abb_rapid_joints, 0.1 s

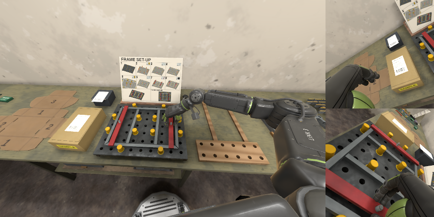R joints 78 50 -90 99 102 -49 -36, 465 -128 889, -1 2 -100, 23 97 2, 19, tips 14 31 123, 23 65 124, 5 65 124, -10 43 56, -22 42 51. L joints 74 108 -34 120 104 -86 20, 303 431 1178, 0 0 -100, -100 0 0, 96, tips 15 12 123, 21 -106 124, 4 -106 125, -13 -107 122, -28 -104 102. Torso joints 419. Base. Head -10 45. Camera 102 -13 1390, 70 -12 -71, -18 -98 0
T_ROB_R: MoveAbsJ [77.6,49.6,-90.4,99.3,102.4,-48.7,-35.9], vmax, fine, tool0;
T_ROB_R: g_MoveTo 19.1;
T_ROB_R: Set_thumb [14.2,31.0,123.3];
T_ROB_R: Set_index [23.3,65.0,124.5];
T_ROB_R: Set_middle [5.3,65.3,124.5];
T_ROB_R: Set_ring [-9.7,42.5,56.0];
T_ROB_R: Set_little [-22.1,42.3,50.8];
T_ROB_L: MoveAbsJ [73.6,107.7,-34.3,120.4,104.0,-86.0,19.6], vmax, fine, tool0;
T_ROB_L: g_MoveTo 96.0;
T_ROB_L: Set_thumb [15.1,12.0,123.1];
T_ROB_L: Set_index [21.1,-105.7,124.2];
T_ROB_L: Set_middle [4.0,-106.2,125.3];
T_ROB_L: Set_ring [-12.5,-106.9,121.5];
T_ROB_L: Set_little [-28.1,-104.4,102.2];
Set_torso [418.8];
Set_base [0.0,0.0,0.0];
Set_head [-10.1,44.9];

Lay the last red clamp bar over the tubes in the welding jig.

T_ROB_R: MoveAbsJ [77.7,49.8,-90.3,99.5,102.5,-48.9,-35.8], vmax, fine, tool0;
T_ROB_R: g_MoveTo 4.5;
T_ROB_R: Set_thumb [17.1,59.0,111.4];
T_ROB_R: Set_index [21.7,50.8,119.6];
T_ROB_R: Set_middle [5.6,52.0,119.0];
T_ROB_R: Set_ring [-9.9,42.3,56.2];
T_ROB_R: Set_little [-21.7,41.9,51.0];
Set_base [0.0,0.1,0.0];
Set_head [-10.0,44.9];
